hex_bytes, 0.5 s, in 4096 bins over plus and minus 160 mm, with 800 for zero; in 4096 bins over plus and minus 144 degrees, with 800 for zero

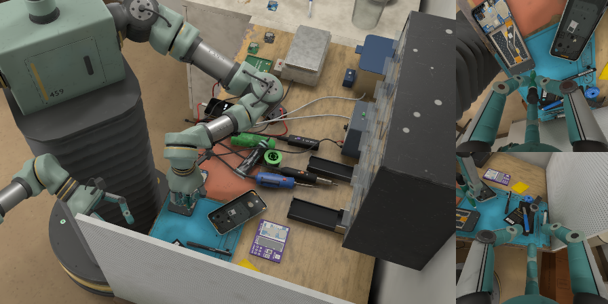R -250 1118 552, 78 50 -38, -51 15 -85, 36, tips 0 -26 146, 23 13 147, -22 12 146. L -96 1161 666, 0 100 0, 98 0 -22, 6, tips 0 14 146, 9 -5 147, -8 -3 146. Base. Camera 1259, 1 82 58, 100 -1 0

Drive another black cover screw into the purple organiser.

800800800800800800BF980080080080080080080080080081382C801805800B66C21800800800800800800800800800800800800
